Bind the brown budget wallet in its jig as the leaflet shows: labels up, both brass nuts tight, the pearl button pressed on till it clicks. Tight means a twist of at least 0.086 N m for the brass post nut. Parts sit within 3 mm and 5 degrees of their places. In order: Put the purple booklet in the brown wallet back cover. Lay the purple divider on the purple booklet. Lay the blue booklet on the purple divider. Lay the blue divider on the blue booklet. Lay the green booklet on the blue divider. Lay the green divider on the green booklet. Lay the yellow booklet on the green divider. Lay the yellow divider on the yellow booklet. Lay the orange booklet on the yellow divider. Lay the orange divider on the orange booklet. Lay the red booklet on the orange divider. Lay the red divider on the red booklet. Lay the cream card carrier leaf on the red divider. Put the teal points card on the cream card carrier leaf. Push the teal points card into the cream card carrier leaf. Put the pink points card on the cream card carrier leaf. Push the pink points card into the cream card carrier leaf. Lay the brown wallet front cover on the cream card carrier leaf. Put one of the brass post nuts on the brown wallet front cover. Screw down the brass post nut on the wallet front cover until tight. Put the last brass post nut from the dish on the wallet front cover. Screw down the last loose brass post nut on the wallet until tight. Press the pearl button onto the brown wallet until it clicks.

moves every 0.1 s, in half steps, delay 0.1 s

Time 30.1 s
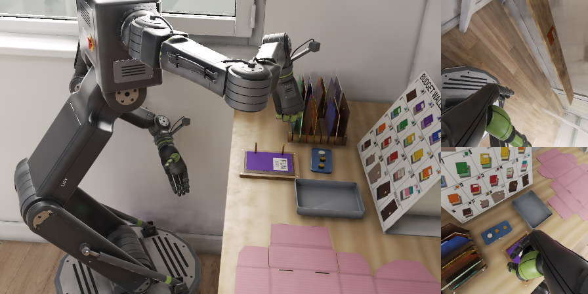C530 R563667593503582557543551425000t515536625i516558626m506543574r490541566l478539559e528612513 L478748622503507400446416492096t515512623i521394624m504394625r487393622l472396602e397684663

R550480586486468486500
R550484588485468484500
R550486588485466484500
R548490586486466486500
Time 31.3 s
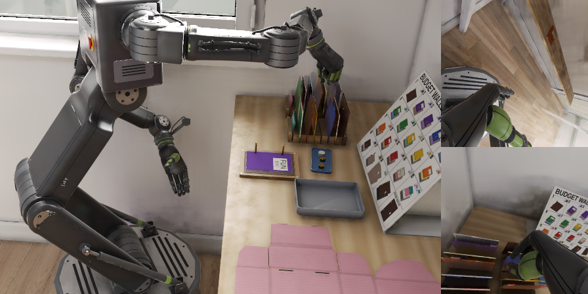C530 R595666646498597526594511467000t515536625i516558626m506543575r490541566l478539559e546611567 L478748622503507400446416492096t515512623i521394624m504394625r487393622l472396602e397684663

R539522570488470486500
R530518553491478489500
R519514531494486491500
R509508511
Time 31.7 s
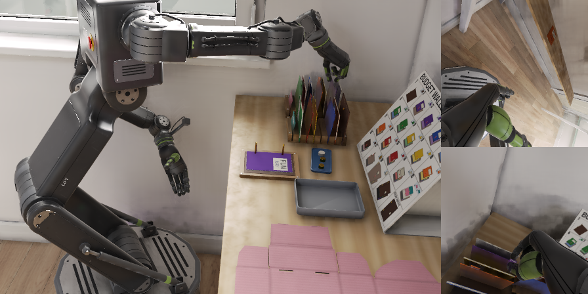C530 R603670659501599517599501485000t515536625i516558626m506543575r490541566l478539559e543613585 L478748622503507400446416493096t515512623i521394624m504394625r487393622l472396602e397684663

hold
R499500498
hold
hold
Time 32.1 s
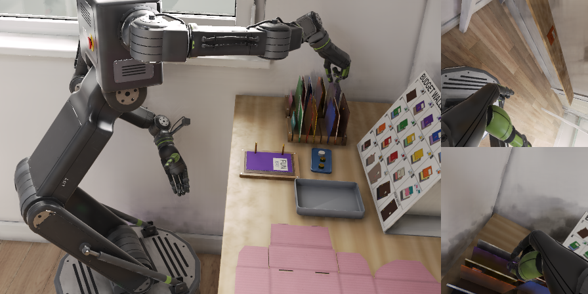C530 R604671660502599517599500487000t515536625i516558626m506543575r490541566l478539559e543614587 L478748622503507400446416492096t515512623i521394624m504394625r487393622l472396602e397684663

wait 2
R499496498
R499496496
R496496495
hold
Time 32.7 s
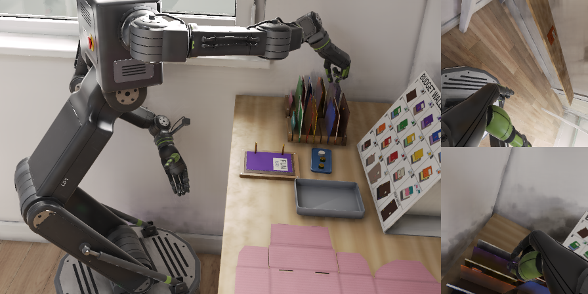C530 R604671660502599517599500486000t515536625i516558626m506543575r490541566l478539559e543614587 L478748622503507400446416493096t515512623i521394624m504394625r487393622l472396602e397684663

hold
hold
R501506502
R503514503500498500500
R501516508
